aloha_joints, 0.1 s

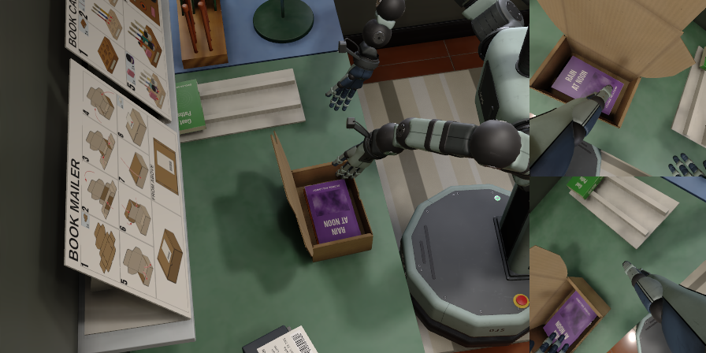R joints 130 43 63 126 47 -5 83, 459 -56 187, 21 88 -44, 33 -48 -81, 26, tips 47 87 63, 22 120 81, 4 131 84, -14 122 82. L joints 152 24 30 127 13 -9 90, 457 50 187, 18 -88 -44, -35 -48 81, 25, tips 46 -87 63, 23 -121 81, 4 -129 86, -15 -121 82. Torso joints 617. Base. Camera 590 1115 1653, 4 -55 -83, -100 2 -7
[2.656, 0.414, 0.521, 2.209, 0.231, -0.149, 1.573, 0.31, 0.046, -0.087, 0.063, 0.023, -0.121, 0.081, 0.004, -0.129, 0.086, -0.015, -0.121, 0.082, 2.276, 0.745, 1.103, 2.200, 0.813, -0.083, 1.453, 0.32, 0.047, 0.087, 0.063, 0.022, 0.120, 0.081, 0.004, 0.131, 0.084, -0.014, 0.122, 0.082, 0.617, 0.000, 0.000, 0.000]

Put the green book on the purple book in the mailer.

[2.657, 0.415, 0.520, 2.210, 0.232, -0.149, 1.572, 0.31, 0.046, -0.087, 0.063, 0.023, -0.121, 0.081, 0.004, -0.129, 0.086, -0.015, -0.121, 0.082, 2.276, 0.744, 1.103, 2.200, 0.813, -0.084, 1.453, 0.32, 0.047, 0.087, 0.063, 0.022, 0.121, 0.081, 0.004, 0.131, 0.084, -0.014, 0.122, 0.082, 0.617, 0.029, -0.047, 0.002]
